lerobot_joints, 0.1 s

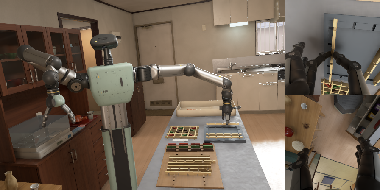R joints -23 134 30 120 -68 34 57, 445 -326 357, 0 0 -100, 0 100 0, 126, tips 0 -75 145, 23 74 147, 0 74 147, -23 74 147. L joints 88 94 -123 53 -65 15 -156, 180 818 65, -10 3 -99, 87 -48 -10, 0, tips 0 9 144, 23 -78 145, 0 -8 147, -23 -78 145. Torso joints 830. Base. Camera 1659 -128 687, -96 20 -20, 23 97 -11
{"right_j1.pos": -22.9, "right_j2.pos": 133.9, "right_j3.pos": 30.3, "right_j4.pos": 119.6, "right_j5.pos": -67.6, "right_j6.pos": 33.7, "right_j7.pos": 57.0, "right_grip.pos": 100, "right_thumb_x.pos": 0.0, "right_thumb_y.pos": -75.3, "right_thumb_z.pos": 145.1, "right_index_x.pos": 23.0, "right_index_y.pos": 73.6, "right_index_z.pos": 146.7, "right_middle_x.pos": 0.0, "right_middle_y.pos": 73.6, "right_middle_z.pos": 146.7, "right_ring_x.pos": -23.0, "right_ring_y.pos": 73.6, "right_ring_z.pos": 146.7, "left_j1.pos": 88.3, "left_j2.pos": 94.3, "left_j3.pos": -123.0, "left_j4.pos": 52.8, "left_j5.pos": -65.0, "left_j6.pos": 15.5, "left_j7.pos": -156.4, "left_grip.pos": 0, "left_thumb_x.pos": 0.0, "left_thumb_y.pos": 8.7, "left_thumb_z.pos": 144.1, "left_index_x.pos": 23.0, "left_index_y.pos": -78.3, "left_index_z.pos": 144.8, "left_middle_x.pos": 0.0, "left_middle_y.pos": -8.3, "left_middle_z.pos": 146.5, "left_ring_x.pos": -23.0, "left_ring_y.pos": -78.4, "left_ring_z.pos": 144.8, "t1.pos": 829.5, "forward.pos": 0.0, "left.pos": 0.0, "turn_left.pos": 0.0}

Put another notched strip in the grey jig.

{"right_j1.pos": -22.9, "right_j2.pos": 133.9, "right_j3.pos": 30.3, "right_j4.pos": 119.6, "right_j5.pos": -67.6, "right_j6.pos": 33.7, "right_j7.pos": 57.0, "right_grip.pos": 100, "right_thumb_x.pos": 0.0, "right_thumb_y.pos": -75.3, "right_thumb_z.pos": 145.1, "right_index_x.pos": 23.0, "right_index_y.pos": 73.6, "right_index_z.pos": 146.8, "right_middle_x.pos": 0.0, "right_middle_y.pos": 73.6, "right_middle_z.pos": 146.8, "right_ring_x.pos": -23.0, "right_ring_y.pos": 73.6, "right_ring_z.pos": 146.8, "left_j1.pos": 88.2, "left_j2.pos": 94.8, "left_j3.pos": -123.0, "left_j4.pos": 54.0, "left_j5.pos": -64.4, "left_j6.pos": 14.3, "left_j7.pos": -156.0, "left_grip.pos": 0, "left_thumb_x.pos": 0.0, "left_thumb_y.pos": -10.2, "left_thumb_z.pos": 133.5, "left_index_x.pos": 23.0, "left_index_y.pos": -78.4, "left_index_z.pos": 144.7, "left_middle_x.pos": 0.0, "left_middle_y.pos": 22.7, "left_middle_z.pos": 127.5, "left_ring_x.pos": -23.0, "left_ring_y.pos": -78.8, "left_ring_z.pos": 145.0, "t1.pos": 829.5, "forward.pos": 0.0, "left.pos": 0.0, "turn_left.pos": 0.0}
